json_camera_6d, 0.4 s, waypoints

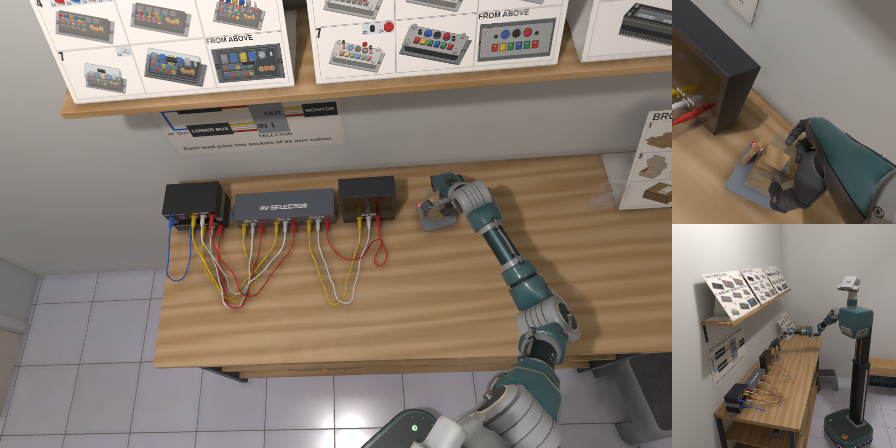R 290 -66 1298, 4 42 91, -22 -88 42, 39, tips 14 10 117, 16 82 116, 6 45 63, -10 42 56, -22 42 51. Base. Camera 1276, -10 -41 -91
{"arm": {"position": [0.290, -0.066, 1.298], "rotation": [-0.974, 0.218, -0.055, -0.221, -0.882, 0.417], "gripper": 0.039, "thumb": [0.014, 0.010, 0.117], "index": [0.016, 0.082, 0.116], "middle": [0.006, 0.045, 0.063], "ring": [-0.010, 0.042, 0.056], "little": [-0.022, 0.042, 0.051]}, "base": [0.000, 0.000, 0.000]}

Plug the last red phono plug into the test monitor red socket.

{"arm": {"position": [0.286, 0.008, 1.262], "rotation": [-0.974, 0.219, -0.058, -0.222, -0.872, 0.436], "gripper": 0.024, "thumb": [0.018, 0.043, 0.109], "index": [0.019, 0.051, 0.106], "middle": [0.006, 0.045, 0.063], "ring": [-0.010, 0.042, 0.056], "little": [-0.021, 0.040, 0.052]}, "base": [0.000, 0.000, 0.000]}
